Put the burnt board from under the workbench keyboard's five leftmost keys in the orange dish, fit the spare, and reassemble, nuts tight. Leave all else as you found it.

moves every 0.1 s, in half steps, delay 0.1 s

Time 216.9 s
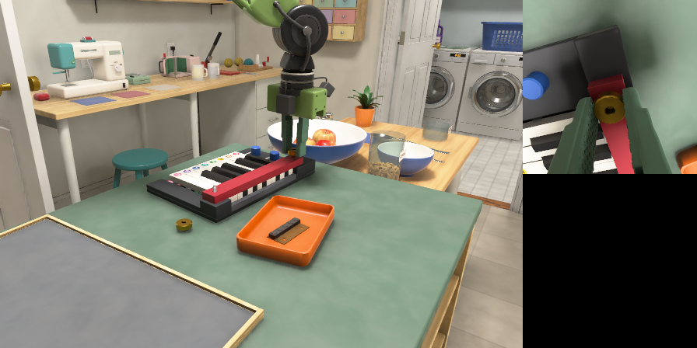C522 R518573441500600500576500435024e422447425

hold
R500502500500534500500
R500502500500570500500
R500502500500582500500
R500502500500582500500
R500502500500582500500
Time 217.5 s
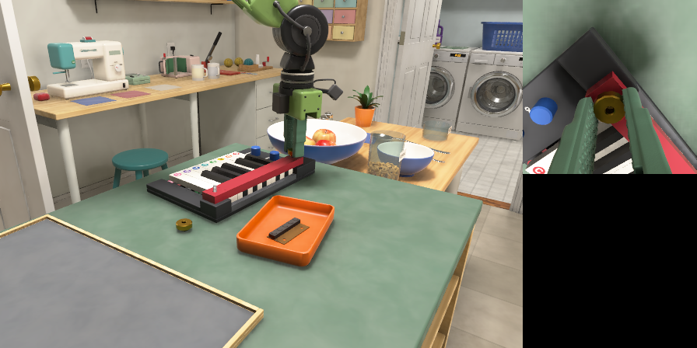C522 R518573441500600500536500407024e422447425

R500502500500582500500
R500502500500582500500
R500502500500582500500
R500502500500582500500
R500502500500582500500
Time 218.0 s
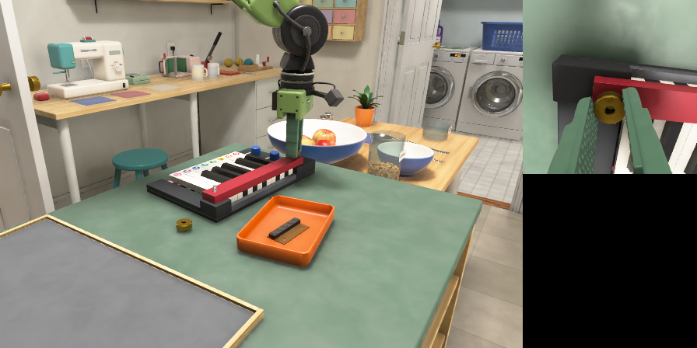C522 R518573441500600500461500408024e422447425

R500502500500584500500
R500502500500584500500
R500502500500582500500
R500502500500582500500
R500502500500582500500
